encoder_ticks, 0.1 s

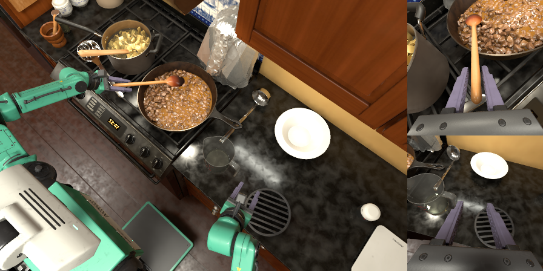R joints -12 67 24 132 -121 66 21, 469 -240 220, 76 11 -64, 17 -98 4, 47. L joints 45 95 -64 105 113 -27 134, 508 406 107, 67 -32 -67, -56 -81 -17, 26. Torso joints 865. Camera 255 -239 1097, 28 24 -93, 66 -75 0
1908,2806,2322,3545,673,2801,2289,47,2563,3126,1320,3237,3338,1745,3569,26,865

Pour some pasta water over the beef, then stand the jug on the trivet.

2117,2789,2054,3538,551,2856,2421,37,2563,3126,1319,3238,3341,1746,3566,26,865
